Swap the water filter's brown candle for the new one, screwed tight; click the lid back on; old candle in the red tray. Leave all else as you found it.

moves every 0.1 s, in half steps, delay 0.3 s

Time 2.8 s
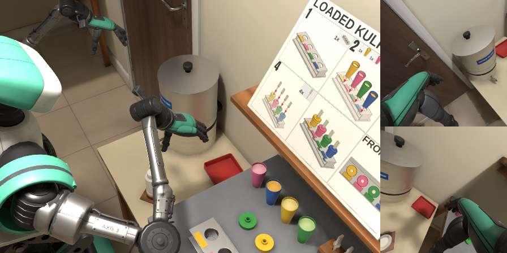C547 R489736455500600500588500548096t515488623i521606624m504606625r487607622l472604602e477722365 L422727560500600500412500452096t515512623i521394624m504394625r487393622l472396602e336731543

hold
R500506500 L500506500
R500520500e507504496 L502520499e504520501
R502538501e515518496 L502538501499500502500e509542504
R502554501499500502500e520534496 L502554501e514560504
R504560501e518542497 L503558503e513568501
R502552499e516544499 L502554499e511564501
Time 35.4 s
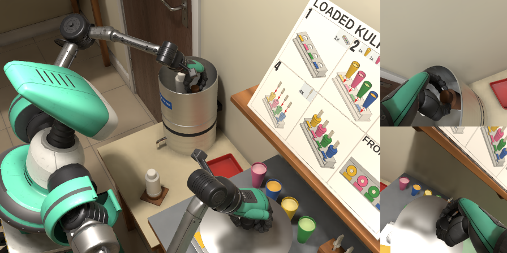C547 R528717377500600500594500533025t514526624i521566625m504567625r488561622l472563609e465731329 L499750528499600501419500441029t514476624i524432625m506431624r490457556l478458551e402702547

L500496500498610499500i500499500r500500502l500500502e506544515
L501496502498610499500l500501503
L499496502497612497500
L499498502498612499500r500500502
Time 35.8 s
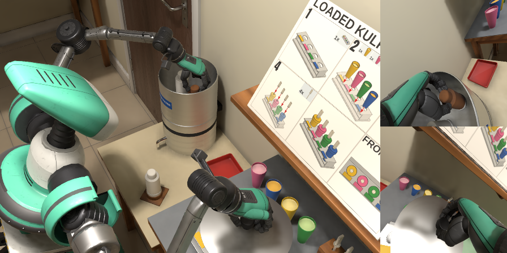C547 R528717377500600500594500533025t514526624i521566625m504567625r488561622l472563609e466731329 L499750528499600501401498515031t515476625i524430626m506431625r490460563l478460557e395712555

Rt503524492 L501498502498606499500e581520469
L500498500498594499500
L499498498499562498500i500501500m501500500
L499498498500528500500
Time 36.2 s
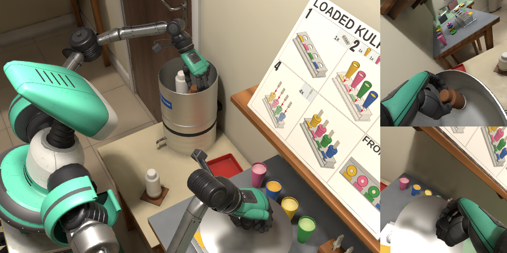C547 R528717377500600500595500533025t514526624i521566625m504567625r488561622l472563609e465731329 L499750529499600501439499579032t515477625i524429625m506430626r490460565l478461559e404720554

L498498501
hold
hold
hold
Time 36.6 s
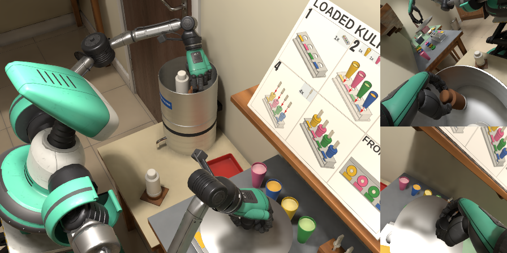C547 R528717377500600500594500533025t515526624i521566625m504566625r488561622l472563609e466731329 L499750529500600500471500596031t515477625i524430625m507430625r490460566l478461560e415721548

L498500501500494500500t500497500i500502500m499502500
L498500501500486500500t500494500i500505500m499506500
L498500501500468500500m500506500e468490518
L498500501500448500500t501496499i500502500m500502499
L498500501500420500500t502485495i499506498m500507496r500500498l501499498
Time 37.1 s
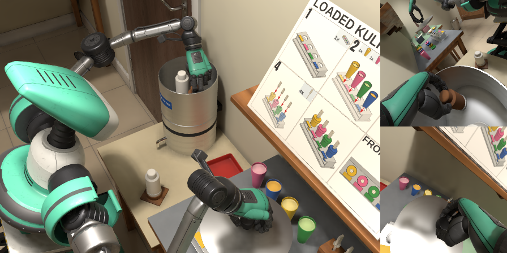C547 R528717377500600500594500533025t515526624i521566625m504566625r488561622l472563609e466731329 L499750529500600500469500595029t515475625i524431625m506431626r490460566l478461560e415721548

L498502501500398500500t504473490i498512496m499513494r500500497
L498500501500388500500t504470488i498515495m499516493l501499497e423472522
Re500500500 L498500499499388498500t504470488i497516495r500500497
L498500499501390498500t504469488i497517495m500516494r500500497l500500498e460454497
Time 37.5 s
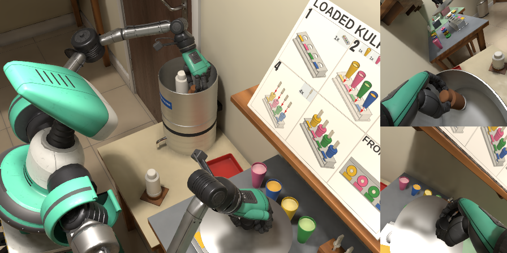C547 R528717377500600500594500533025t515526624i521566625m504566625r488561622l472563609e465731329 L499750528499600501433499574024t514472624i524433625m506432625r490460565l479461559e406719553

L498500501500390500500l500500498
L500500500501388502500r500500497l500500498e511442472
L500502500502386499500
L500500500502386499500t504472489i498516495m499515494r500499497l500499498
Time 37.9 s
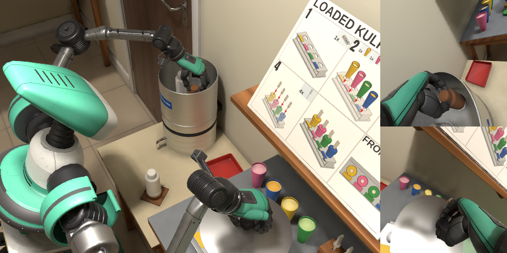C547 R528717377500600500595500533025t515526624i521566625m504566625r488561622l472563609e465731328 L499749528500600500400500506022t514470624i524433625m506433625r490460561l479460556e394713555

L501500502500384500500t504473489i498515495l500499498
L501500502501384502500t503474490m499514495r500499498l500499498
L501500502502384501500i497514496r500499498l500499498
L501500502502386501500i497513496m500512495e586488428
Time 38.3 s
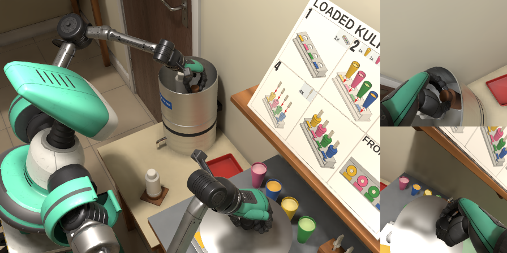C547 R528717377500600500595500533025t515526624i521566625m504566625r488561622l472563609e465731329 L499749528500600500419500442022t515470624i524433625m506433625r490460559l478460554e399703549

L501500502501386502500t503474491m500511496r500499499
L499498502500394500500i498512496r500498499e572508432
L499498502500406500500t503475491
L499498502500438500500i498511497
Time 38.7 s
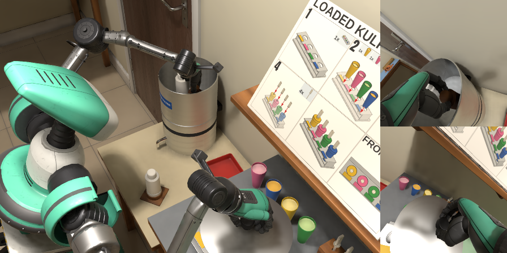C547 R528717377500600500594500533025t515526624i521566625m504566625r488561622l472563609e465731329 L500749528500600500495500400023t515472624i524434625m506434625r490458556l478458551e416698536

hold
L499498502498494501500
hold
Lt504476492m500510496
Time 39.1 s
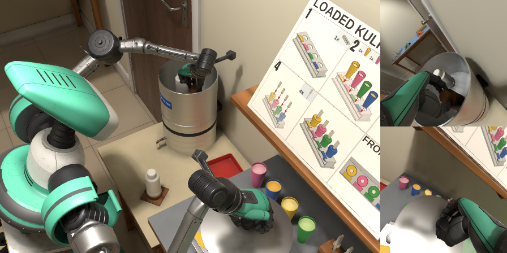C547 R528717377500600500594500533025t515526624i521566625m504566625r488561622l472563609e465731329 L500749528500600501547501412023t514472624i524434625m506434625r490457556l478458551e428701525

L498498501500500500500
hold
hold
hold
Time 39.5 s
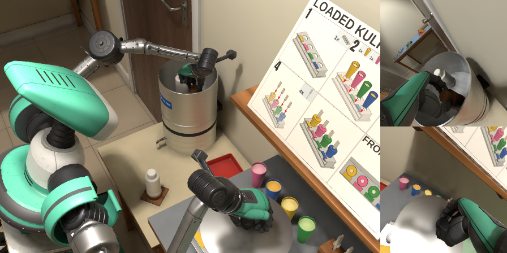C547 R528717377500600500594500533025t515526624i521566625m504566625r488561622l472563609e465731329 L500749528500600501549501413023t514472624i524434625m506434625r490457556l478458551e429702524

L499500502498508501500t502483495i499507498m500507497
Rt501525492 L499500502498518501500t501495499i500502499m500502499
L497500503498536499500t500501500i500499500m500499500
L499500502498556499500t500501500i500499500m500499500
L499500502498582501500t499501500i500498500m500498500e445482549
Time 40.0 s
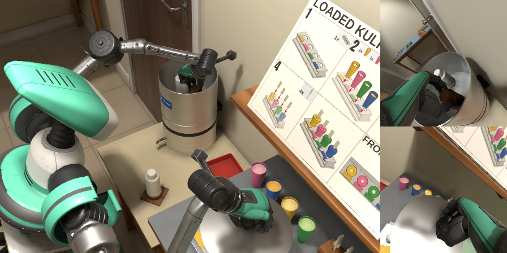C547 R528717377500600500594500533025t515526624i521566625m504566625r488561622l472563609e465731329 L500749528500600501548501412023t515472624i524434625m506434625r490457556l478458551e429702524

L498502501498602501500t499501499i500497500m500497500
L496500501498612501500t498501499e418494569
L498500499498616501500i500499500
L499500498498616501500e413520568
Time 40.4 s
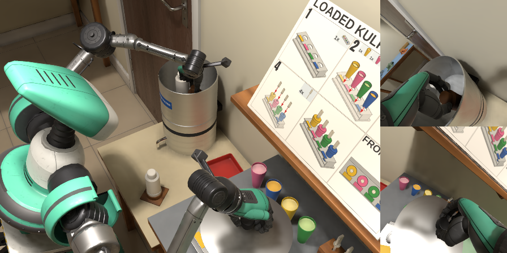C547 R528717377500600500594500533025t515526624i521566625m504566625r488561622l472563609e465731329 L500749528500600501505501400029t516476625i524432625m506432625r490457556l478458551e422699531

L499500496496616501500t499499500
L499498498498616499500r500501502l500501501
L499498498498618499500t501500500r500502504l501502504e441552550
L498498499497618497500r500501503l500501503
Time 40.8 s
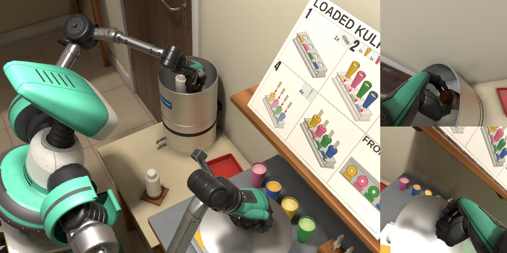C547 R528717377500600500594500533025t515526624i521566625m504566625r488561622l472563609e465731329 L499750528499600501433500425032t514477624i524430625m506430625r490457556l478458551e406700544

L499494498497616497500r500502506l501501505
L501496502497616497500t500500501r500501505
L503496503498616499500r500500504l501501504e532542503
L501496504498616499500r500500502
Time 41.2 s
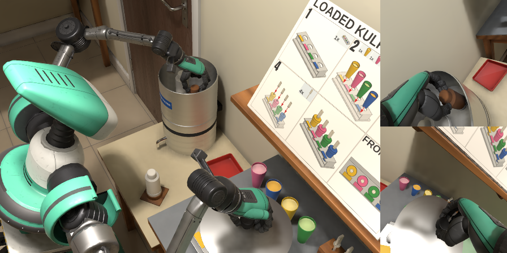C547 R528717377500600500594500533025t515526624i521566625m504566625r488561622l472563609e465731328 L499750528499600501400499496031t515477624i524430625m506430625r490458559l478460554e395709554

L501494502497614497500r500500502l500500502
L500494500495604497500i499500500l500500501e576518468
L500496500496588499500
L500496500498554499500
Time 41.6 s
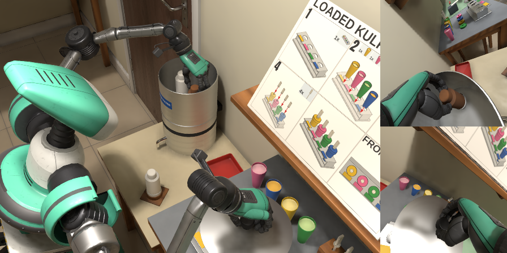C547 R528717377500600500594500533025t515526624i521566625m504566625r488561622l472563609e465731329 L499750529499600502427498568032t515477625i524430625m506430625r490459564l479461558e401718555

L499500498500522500500i500501500
L498498501500504500500
L498498501
hold
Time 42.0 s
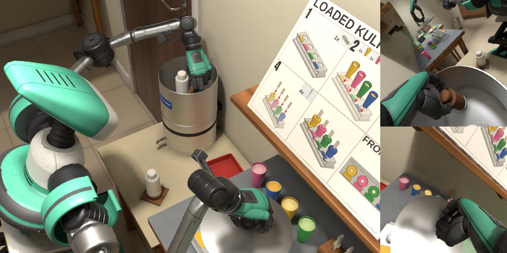C547 R528717377500600500594500533025t515526624i521566625m504566625r488561622l472563609e465731329 L499750529500600500470500595032t515477625i523430625m506430625r490459565l479461559e415721548

L500500500500496500500t500494500m500505500r500500501
L500498500500492500500
L498498501500478500500t500494500m500505500
L498498501500460500500t501492498i500504499m500503498r500500499
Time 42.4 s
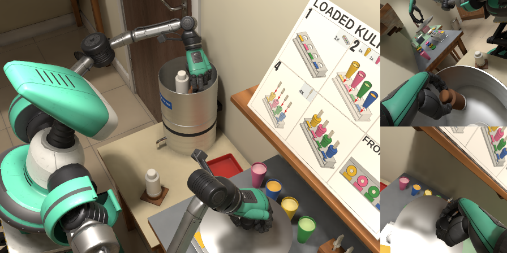C547 R528717377500600500594500533025t515526624i521566625m504566625r488561622l472563609e465731329 L499750529500600500470500595031t515477625i524430625m506430625r490459565l479461559e415721548

L498500501500434500500t502482494i499509498m499509496r500500497l500500498e440492532
L498500499502408499500t504472489i498514496m499514494
L496500499500392500500t505469486i498516495m499516493r500500497l501500497e419470529
L498500499500390500500t505469487i498517495m499516494r500500497
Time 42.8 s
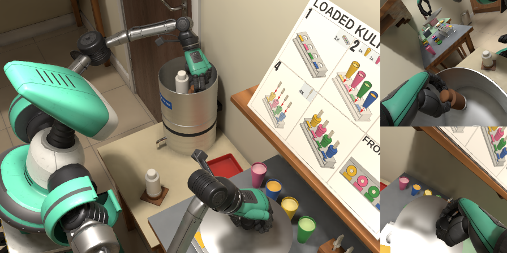C547 R528717377500600500594500533025t515526624i521566625m504566625r488561622l472563609e465731329 L499750529500600500452500588025t514472625i524431625m507432625r490459566l479461559e411721550

L497500497500390500500l501499498
L499500496500390500500r500500497l500500498
L499500498500390500500l500500498e498448480
L499502498502388499500t505470488r499500497l500500498
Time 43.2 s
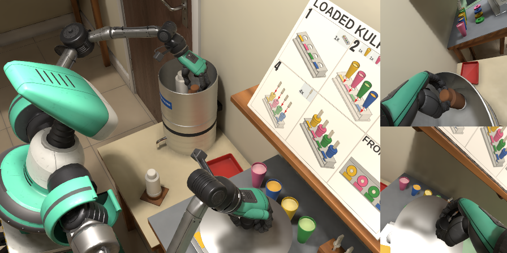C547 R528717377500600500594500533025t515526624i521566625m504566625r488561622l472563609e465731329 L499749529499600500406499533022t514470624i524432625m505433625r491459562l479461556e397716556

L500500500502386501500
L500500500501384502500t505472489i497515496m501514495r500499498l500499498e564448447
L500500500501384502500r500499498
L501500502503384503500t505473489i498514496m500513495e584464428
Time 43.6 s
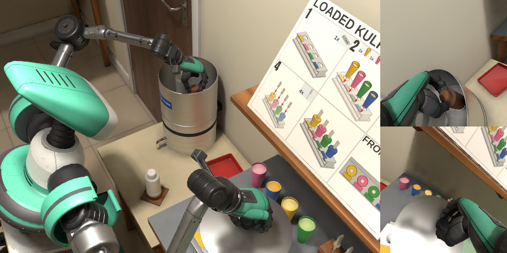C547 R528717377500600500594500533025t515526624i521566625m504566625r488561622l472563609e465731329 L499749528501600500409501458022t514470624i524433625m505434625r490460559l479460553e395707552

L502500501503384503500t504474490m500513495r500499499l500499499
L502500501501384504500i498513496m500511495e588494423
L502500501501390502500t504474491i498512497r500499499l500499499
L501498502501400502500t505474491i498511497m500510496r499499499
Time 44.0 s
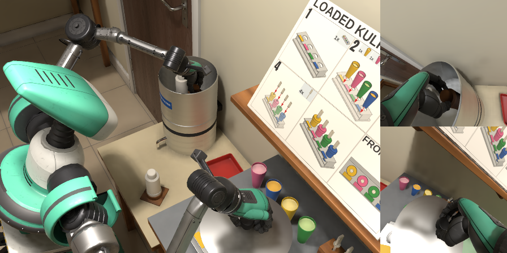C547 R528717377500600500595500533025t515526624i521566625m504566625r488561622l472563609e465731329 L499749528501600500466500406022t515471624i524433625m506434625r490459557l479459552e409698541

L501498502501420502500
L501498502501454502500
hold
Lt507475492i498510497r500499500
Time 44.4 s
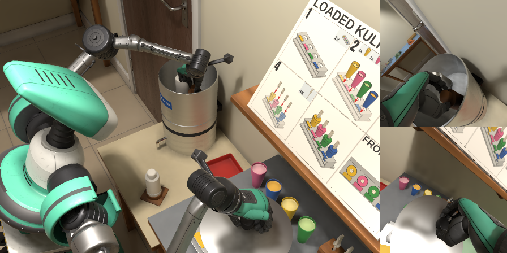C547 R528717377500600500594500533025t515526624i521566625m504566625r488561622l472563609e465731328 L499749528501600500537500407023t513472624i524434625m506434625r490458556l478458551e425699528

hold
L500500500500500500500t507476492m499510496
hold
hold
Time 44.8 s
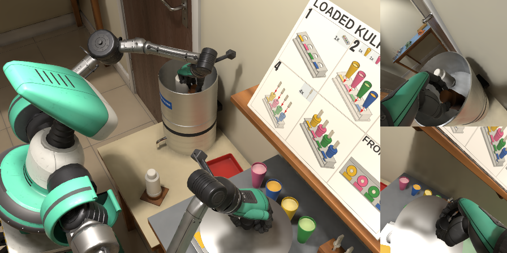C547 R528717377500600500594500533025t515526624i521566625m504566625r488561622l472563609e465731328 L499749528501600500549500413023t513472624i524434625m507434625r490457556l478458551e429701524

hold
Lt506477492
L499500502499506502500t503489497i499505498m500505498
L499498502499516502500t500501500i500499500m500500501
L499500502499534502500m500499500
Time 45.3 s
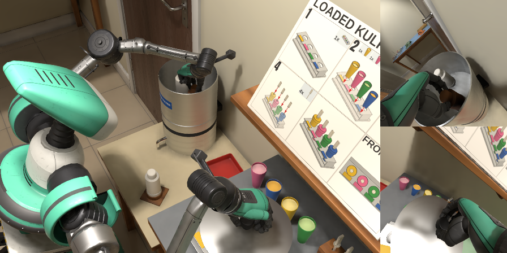C547 R528717377500600500594500533025t515526624i521566625m504566625r488561622l472563609e465731329 L499749528501600501549500413023t514472624i524433625m506434625r490457556l478458551e429701524

L499500502500556500500t500501500i500498500m500498500
L499500502500580500500t500501499i500498500m500497499e445480547
L498500501500600500500t499501500i500498500m500497500
L498500499498612501500i500500501m500498500e419494567
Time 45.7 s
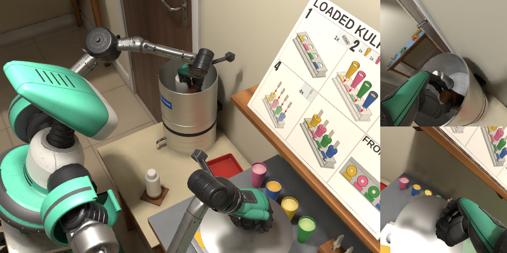C547 R528717377500600500594500533025t515526624i521566625m504566625r488561622l472563609e465731328 L500749528500600500534500406027t514475625i524432625m505433625r490457556l478458551e427700526

R498498501 L496500499498614501500i500501500m500500501
L498500501500614500500i500501500m500501500
L498498501500614500500t500501500r500501502l500501501e424536563
L498498499500616500500t501501500i500499500m501500500r500502503l500502504
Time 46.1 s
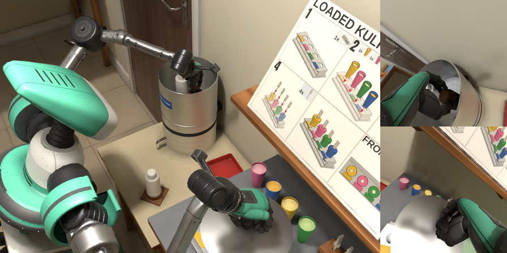C547 R528717377500600500594500533025t515526624i521566625m504566625r488561622l472563609e465731328 L500750528500600500466500406031t514476624i524431625m505430625r490457556l478458551e414698537

L498498499498616499500t501500500r500502503l500501503
L500500500498614499500r500503504e464550535
L501500502498614499500r500502503l501500502
L501496502499612498500r500500502
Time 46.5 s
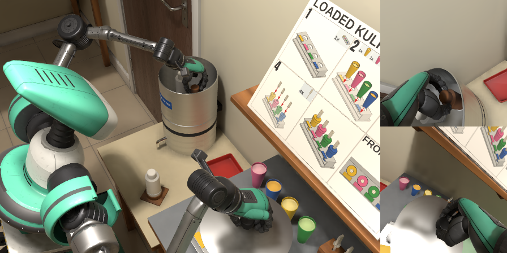C547 R528717377500600500594500533025t515526624i521566625m504566625r488561622l472563609e465731328 L499749528499600501409500458031t514477625i524431625m506431625r490458558l478460553e399704550

L499498504498610499500r500500502l500500503
L501498504498612499500r500500502l500500502
L501498502498612501500r500500502e573526477
L500498500498604501500r500500502l501500502
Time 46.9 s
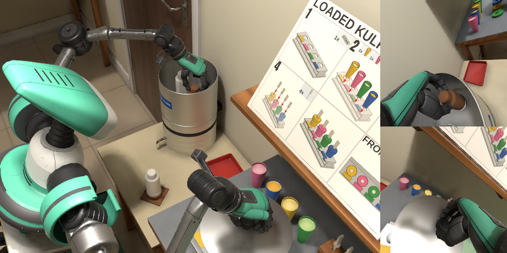C547 R528717377500600500594500533025t515526624i521566625m504566625r488561622l472563609e465731328 L499749528500600501406499534031t514476625i524431625m506431625r490460562l478460555e395714555

L500498500498592501500r500500502
L498500501498558501500m500499500
L498500499500526500500r500499501l500501501
hold
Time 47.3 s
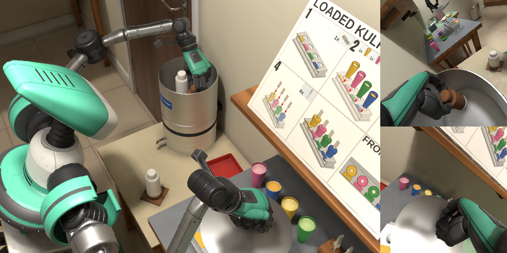C547 R528717377500600500594500533025t515526624i521566625m504566625r488561622l472563609e465731328 L499749529500600501453500588031t514476625i524430625m506431625r490460564l478460558e408720552

L498498501500500500500
hold
L500500500500496500500t501494500i500505500m500505500
L500500500500492500500
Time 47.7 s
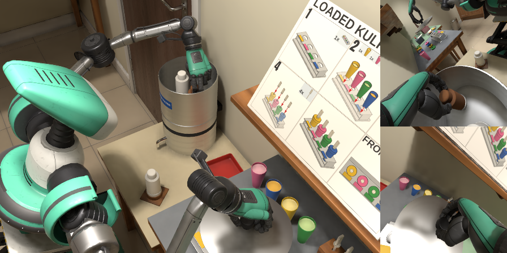C547 R528717377500600500594500533025t515526624i521566625m504566625r488561622l472563609e465731328 L499749529500600500471500596031t514476625i524430625m506430625r490460566l478461559e415721548

L498500501500480500500t500494500i500499500m500505500e480492512
L498500501500462500500t500494498i499502499m500503498
L498500501501436502500t502482494i498509497m499509496r500500498l501500498
L498500501501410502500t504471489i498516496m499515494r500500497
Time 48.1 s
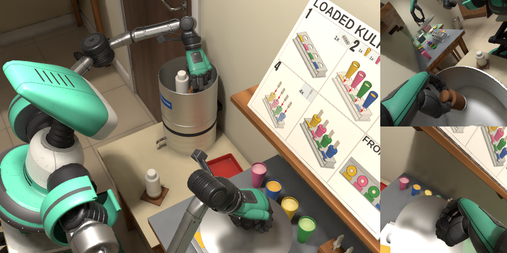C547 R528717377500600500594500533025t515526624i521566625m504566625r488561622l472563609e465731328 L499749528500600500468500595026t515474625i524432626m507432626r490460566l478461559e415722548

L498500499500394500500t504471489i498515496m499515494l501499497e423472528
L498500499500386500500t505469487i498517495m499516493r500500497
L498500499500386500500r500500497l501500498
L498500499502388499500l500500498
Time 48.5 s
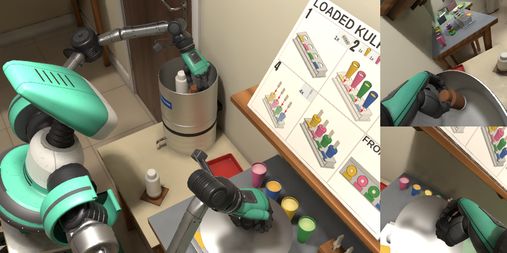C547 R528717377500600500594500533025t515526624i521566625m504566625r488561622l472563609e465731328 L499750529499600501433499574023t514471624i524433625m506433625r490460564l479461558e405720553

L498502499502390499500m500515494r500500497l500500498e498448480
L499502498502388501500t505471488i498516495m500514494l500500498
L500502500501386502500e546442456
L500502500502384501500t505472489i497515495r500499498l500499498
